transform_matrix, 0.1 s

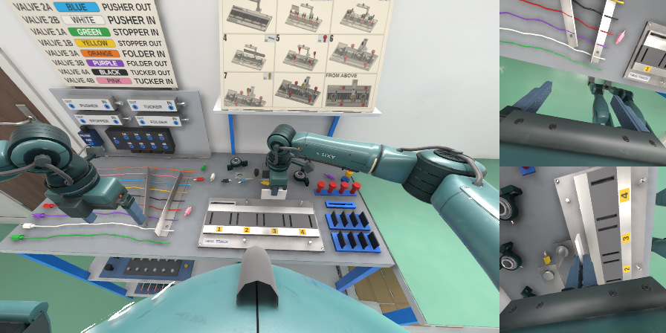R 479 -69 94, 0 0 -100, -100 0 0, 4. L 314 326 187, 0 0 -100, 0 -100 0, 110. Base. Head 2 44. Camera 111 2 563, 72 2 -70, 3 -100 0
right matrix: 0.000 -1.000 -0.004 0.479 -1.000 0.000 -0.003 -0.069 0.003 0.004 -1.000 0.094; gripper: 0.004
left matrix: 1.000 0.000 -0.004 0.314 0.000 -1.000 -0.002 0.326 -0.004 0.002 -1.000 0.187; gripper: 0.110
base: 0.000 0.000 0.000
head: 0.030 0.772

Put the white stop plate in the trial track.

right matrix: -0.001 -1.000 -0.001 0.477 -1.000 0.001 0.000 -0.012 0.000 0.001 -1.000 0.096; gripper: 0.000
left matrix: 1.000 0.000 -0.002 0.314 0.000 -1.000 -0.001 0.326 -0.002 0.001 -1.000 0.187
